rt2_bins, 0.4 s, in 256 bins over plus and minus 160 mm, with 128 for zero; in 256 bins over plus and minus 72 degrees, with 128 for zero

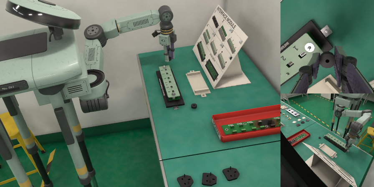R 660 316 95, 1 1 -100, 71 70 1, 25. Base. Camera 253 -1074 939, 13 79 -59, 96 -24 -11

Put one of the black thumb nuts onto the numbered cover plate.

0 108 116 121 128 129 154 218 128 128 128
